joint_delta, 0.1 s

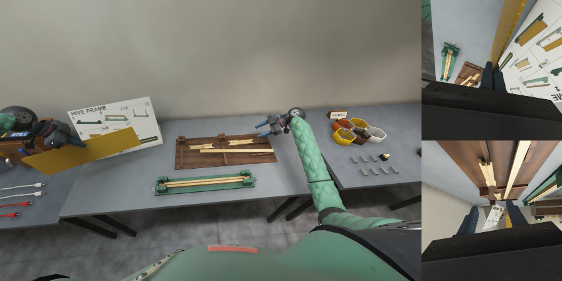R joints 11 28 5 94 -100 94 98, 721 -383 128, 15 78 -61, -99 8 -14, 57. L joints 99 80 -119 109 107 -54 -55, 660 490 248, 12 -41 -90, 96 28 0, 2. Torso joints 880. Head -9 50. Camera 137 -9 808, 63 -10 -77, -15 -99 0

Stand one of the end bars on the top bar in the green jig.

R512485495456505510527500 L500500500500500500500498
